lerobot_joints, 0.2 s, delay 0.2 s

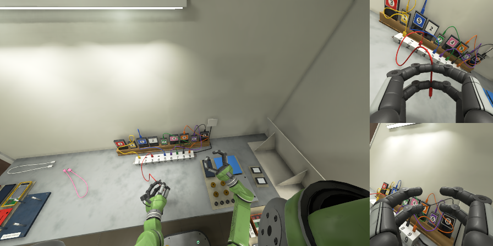R joints 36 -26 11 96 -89 87 114, 451 -200 227, 79 48 37, 36 -86 35, 30, tips 19 -23 131, 18 23 131, -18 23 130, -18 -23 131. L joints -55 -61 37 105 94 59 9, 379 88 118, 93 -7 -36, 11 -88 46, 0, tips 18 6 132, 18 -6 132, -18 -8 131, -18 8 131. Torso joints 805. Base. Camera 112 -11 807, 71 -11 -69, -15 -99 0
{"right_j1.pos": 35.9, "right_j2.pos": -26.0, "right_j3.pos": 10.6, "right_j4.pos": 95.9, "right_j5.pos": -88.7, "right_j6.pos": 86.8, "right_j7.pos": 114.4, "right_grip.pos": 24, "right_thumb_x.pos": 18.9, "right_thumb_y.pos": -23.2, "right_thumb_z.pos": 130.6, "right_index_x.pos": 18.4, "right_index_y.pos": 23.2, "right_index_z.pos": 130.6, "right_middle_x.pos": -18.4, "right_middle_y.pos": 22.9, "right_middle_z.pos": 130.4, "right_ring_x.pos": -18.4, "right_ring_y.pos": -23.2, "right_ring_z.pos": 130.8, "left_j1.pos": -55.4, "left_j2.pos": -61.1, "left_j3.pos": 37.3, "left_j4.pos": 104.5, "left_j5.pos": 93.5, "left_j6.pos": 59.2, "left_j7.pos": 8.6, "left_grip.pos": 0, "left_thumb_x.pos": 18.3, "left_thumb_y.pos": 6.4, "left_thumb_z.pos": 132.2, "left_index_x.pos": 18.4, "left_index_y.pos": -5.8, "left_index_z.pos": 132.5, "left_middle_x.pos": -18.4, "left_middle_y.pos": -7.7, "left_middle_z.pos": 131.1, "left_ring_x.pos": -18.4, "left_ring_y.pos": 7.6, "left_ring_z.pos": 131.1, "t1.pos": 805.5, "forward.pos": 0.0, "left.pos": 0.0, "turn_left.pos": 0.0}

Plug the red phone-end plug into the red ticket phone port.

{"right_j1.pos": 35.9, "right_j2.pos": -18.6, "right_j3.pos": 10.3, "right_j4.pos": 90.3, "right_j5.pos": -118.0, "right_j6.pos": 112.9, "right_j7.pos": 117.6, "right_grip.pos": 24, "right_thumb_x.pos": 18.9, "right_thumb_y.pos": -23.1, "right_thumb_z.pos": 130.6, "right_index_x.pos": 18.4, "right_index_y.pos": 23.2, "right_index_z.pos": 130.5, "right_middle_x.pos": -18.4, "right_middle_y.pos": 23.0, "right_middle_z.pos": 130.3, "right_ring_x.pos": -18.4, "right_ring_y.pos": -23.2, "right_ring_z.pos": 130.8, "left_j1.pos": -54.3, "left_j2.pos": -55.4, "left_j3.pos": 49.7, "left_j4.pos": 104.2, "left_j5.pos": 108.9, "left_j6.pos": 89.8, "left_j7.pos": -10.6, "left_grip.pos": 0, "left_thumb_x.pos": 18.3, "left_thumb_y.pos": -16.7, "left_thumb_z.pos": 111.2, "left_index_x.pos": 18.4, "left_index_y.pos": 27.2, "left_index_z.pos": 100.5, "left_middle_x.pos": -18.4, "left_middle_y.pos": 23.3, "left_middle_z.pos": 103.1, "left_ring_x.pos": -18.4, "left_ring_y.pos": -23.5, "left_ring_z.pos": 103.0, "t1.pos": 806.8, "forward.pos": 0.0, "left.pos": -0.1, "turn_left.pos": 0.0}
